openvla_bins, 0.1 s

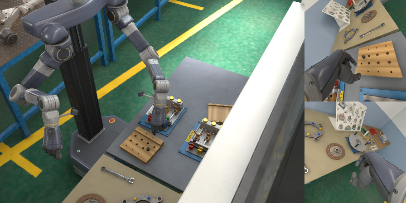R -407 231 1380, 2 70 71, 9 71 -70, 10, tips 18 29 106, 18 65 108, 6 43 74, -10 40 66, -21 39 59. L 15 149 1619, 1 70 71, 15 -71 69, 17, tips 15 -25 124, 15 -69 126, 7 -44 74, -10 -40 66, -22 -39 60. Base. Camera 1358, -2 -70 -71

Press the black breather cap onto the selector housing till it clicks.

128 128 128 128 128 128 28 128 128 128 128 128 128 128 128 128 128 128 128 128 128 128 121 139 123 129 110 110 45 128 128 128 128 128 128 128 128 128 128 128 128 128 128 128 128 128 128
